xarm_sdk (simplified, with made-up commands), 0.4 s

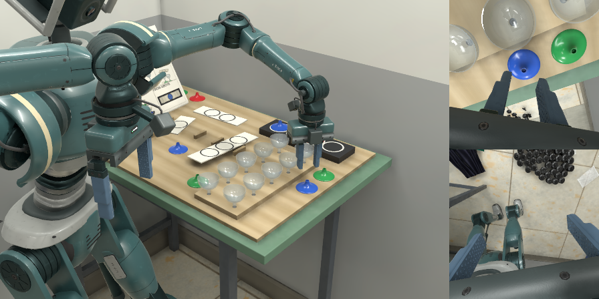R 319 -267 357, 0 0 -100, 0 -100 0, 110. L 466 370 89, 0 0 -100, 84 54 0, 34. Base. Camera 719 -872 807, -32 82 -48, 93 36 -1
right.set_servo_cartesian([319.1, -267.4, 357.0, -180.0, -0.1, 0.0])
right.set_gripper_position(850)
left.set_servo_cartesian([466.4, 370.0, 89.1, -179.9, 0.0, 122.6])
left.set_gripper_position(264)
base.move(0.0, 0.0, 0.0)

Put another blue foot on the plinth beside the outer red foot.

right.set_servo_cartesian([318.9, -267.4, 356.8, -179.9, 0.0, 0.0])
left.set_servo_cartesian([467.3, 368.3, 72.4, -180.1, 0.3, 122.7])
